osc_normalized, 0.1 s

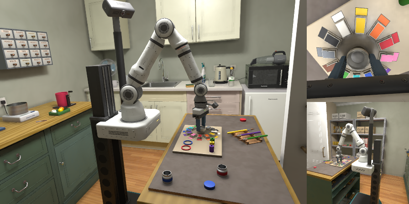R 453 56 56, 0 0 -100, -33 -94 0, 53. Base. Camera 586 -1019 486, -35 91 -24, 94 34 -7

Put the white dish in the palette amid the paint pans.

[0.003, 0.003, -0.010, 0.000, 0.000, 0.000, 0.11, 0.000, 0.000, 0.000]
